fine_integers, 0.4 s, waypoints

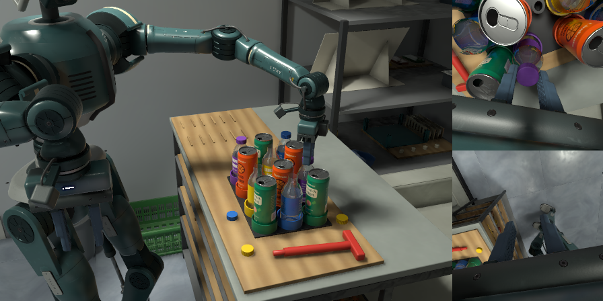R 358 -429 332, 1 0 -100, -85 -53 -1, 36. L 607 223 172, 0 0 -100, 5 100 0, 30. Base. Camera 744 -871 763, -29 84 -46, 95 32 -2
35849,-42925,33236,-27407,15242,-47,3643,60745,22333,17219,831,31356,-48,2985,0,0,0

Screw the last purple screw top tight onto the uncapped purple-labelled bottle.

36062,-42848,33231,-27426,15251,-25,3643,60709,22511,15900,14466,27903,3,2018,1,2,0
